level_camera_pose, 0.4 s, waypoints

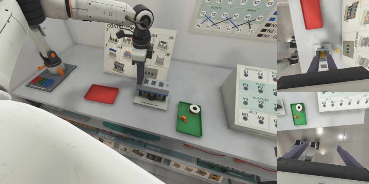R 370 278 35, 0 100 0, 87 0 -49, 128. L 11 391 426, 0 100 0, 20 0 98, 27. Base. Head 29 49. Camera 532, 0 76 65, 100 0 0
R592569259500600500587500451128 L503598357500600500520500598027 B500500500 E500500

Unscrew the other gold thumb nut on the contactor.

L503598357500600500500500600037
